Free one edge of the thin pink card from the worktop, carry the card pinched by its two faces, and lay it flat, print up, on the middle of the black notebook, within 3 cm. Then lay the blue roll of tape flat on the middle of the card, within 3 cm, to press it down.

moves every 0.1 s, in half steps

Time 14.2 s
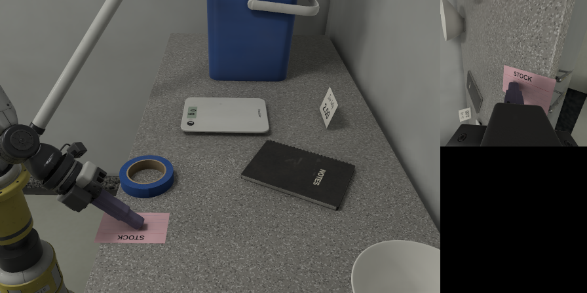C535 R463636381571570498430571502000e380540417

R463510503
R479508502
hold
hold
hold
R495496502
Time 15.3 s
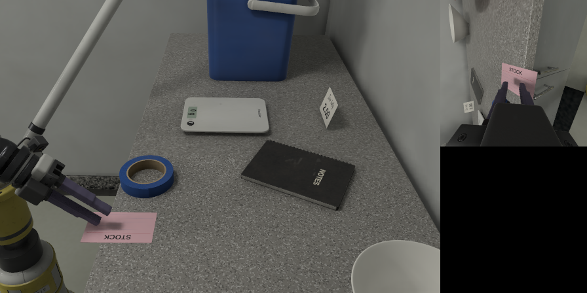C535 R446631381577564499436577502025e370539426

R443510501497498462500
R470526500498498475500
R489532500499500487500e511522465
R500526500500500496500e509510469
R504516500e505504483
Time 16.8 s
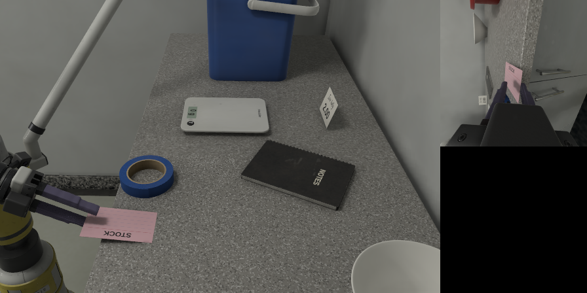C535 R444632381588547499453588500028e371543422

R509460500
R506470501
R504482500
hold
hold
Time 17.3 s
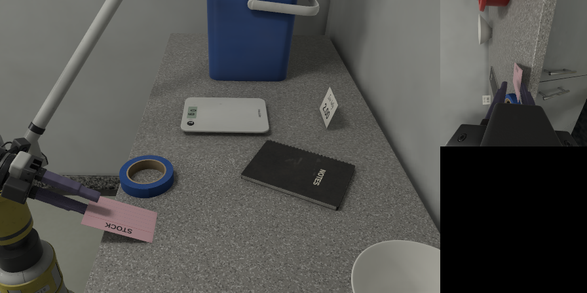C535 R445624381588547499453588501028e370540426

R500502500500500500472
hold
R500500500
hold
hold
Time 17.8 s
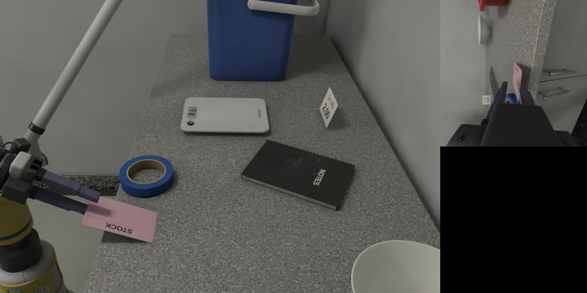C535 R445624381588547499453588501020e370540426

hold
hold
hold
hold
hold
R522484510
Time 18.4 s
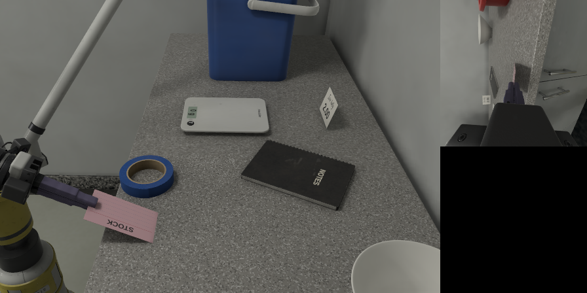C535 R445624381588547499453588501000e370540426

R549468522
R575456533
R596452540
R608464548
R613482550
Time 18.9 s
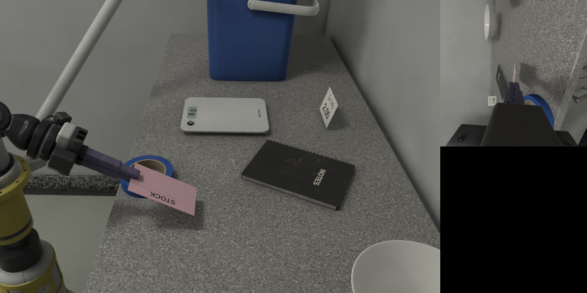C535 R467614391588547499453588500000e369538428

R617494552
R617498552
R617500552501502498500
R617502552
R617502552
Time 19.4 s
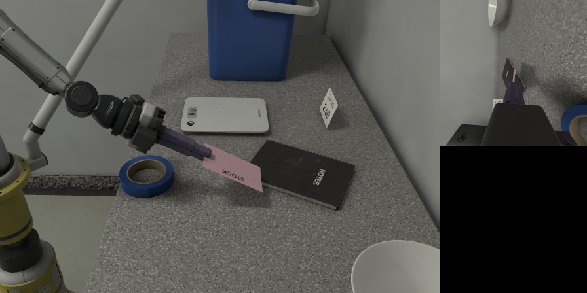C535 R499613405588547498453588501000e384544423

R616502549500500500500
R616502549
R612504548
R592514539
R567526527
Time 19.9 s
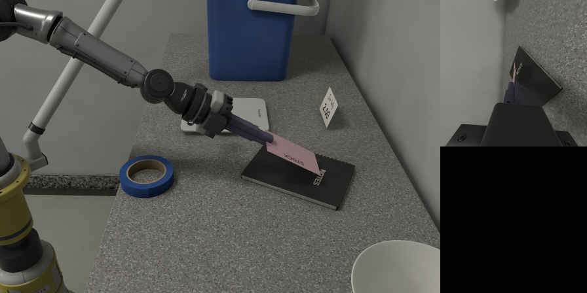C535 R528615418588547498453588501000e407554425

R540524513
R520518504
R510508502
hold
hold
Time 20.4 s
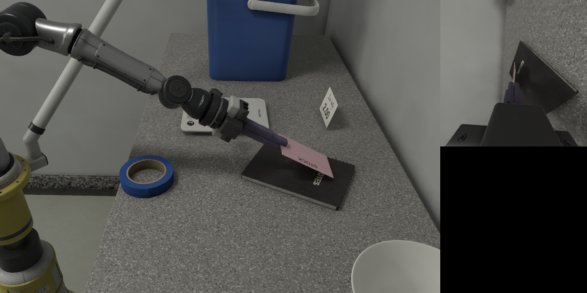C535 R534619420588547498453588501000e412560425

hold
R498508499
R498516499500500500516
R500512500
hold
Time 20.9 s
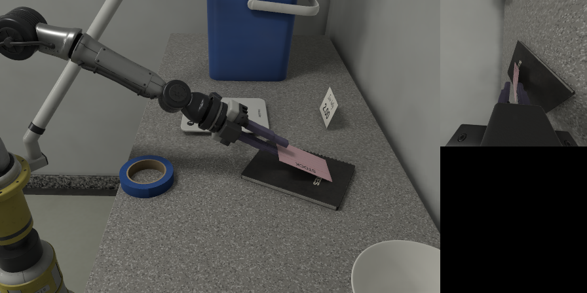C535 R534621420588547498453588501016e412562425

hold
R500502500500500500526
R500512500
R498522499
R498526499
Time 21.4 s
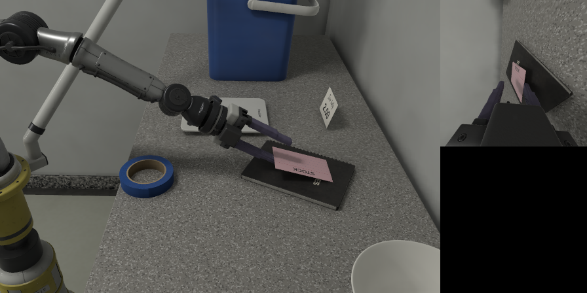C535 R534623420588547498453588501042e412564425

R498524499
R497516501
hold
hold
hold
R489500500
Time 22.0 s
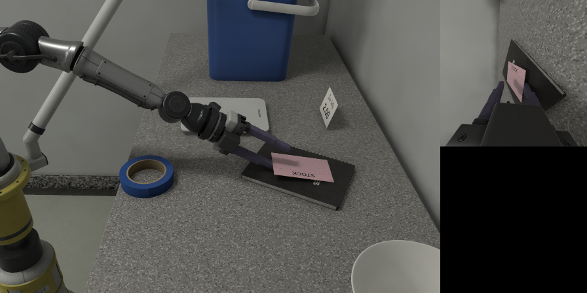C535 R533627420588547498453588501042e411568425

R478500499
R470492500
R464484502499500502500
R473478501495498507500
R486474502492494512500
